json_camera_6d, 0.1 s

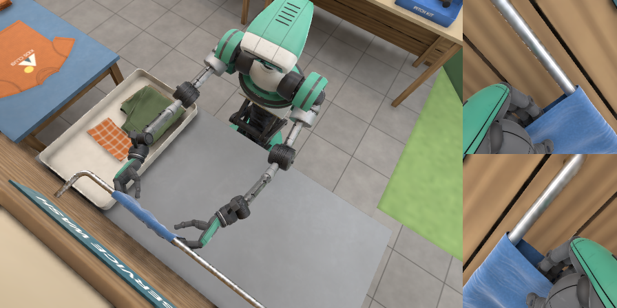R -328 143 878, 48 81 -32, -88 42 -24, 14, tips 15 33 124, 21 61 125, 4 63 125, -12 61 122, -28 63 109. L -171 250 840, -99 -11 -2, 9 -91 40, 15, tips 15 -32 124, 21 -62 125, 4 -62 125, -12 -61 122, -28 -63 110. Base. Camera 1234, 6 -41 -91
{"right": {"position": [-0.328, 0.143, 0.878], "rotation": [0.060, -0.399, -0.915, -0.875, 0.420, -0.240], "gripper": 0.014, "thumb": [0.015, 0.033, 0.124], "index": [0.021, 0.061, 0.125], "middle": [0.004, 0.063, 0.125], "ring": [-0.012, 0.061, 0.122], "little": [-0.028, 0.063, 0.109]}, "left": {"position": [-0.171, 0.250, 0.840], "rotation": [0.064, -0.399, -0.915, 0.093, -0.910, 0.404], "gripper": 0.015, "thumb": [0.015, -0.032, 0.124], "index": [0.021, -0.062, 0.125], "middle": [0.004, -0.062, 0.125], "ring": [-0.012, -0.061, 0.122], "little": [-0.028, -0.063, 0.110]}, "base": [0.000, 0.000, 0.000]}

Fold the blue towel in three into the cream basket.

{"right": {"position": [-0.330, 0.144, 0.878], "rotation": [0.060, -0.399, -0.915, -0.875, 0.420, -0.241], "gripper": 0.009, "thumb": [0.015, 0.034, 0.124], "index": [0.021, 0.057, 0.125], "middle": [0.004, 0.058, 0.125], "ring": [-0.012, 0.058, 0.122], "little": [-0.028, 0.060, 0.109]}, "left": {"position": [-0.171, 0.251, 0.839], "rotation": [0.063, -0.399, -0.915, 0.093, -0.910, 0.404], "gripper": 0.009, "thumb": [0.015, -0.036, 0.123], "index": [0.021, -0.060, 0.126], "middle": [0.004, -0.061, 0.125], "ring": [-0.012, -0.057, 0.122], "little": [-0.028, -0.059, 0.110]}, "base": [0.000, 0.000, 0.000]}
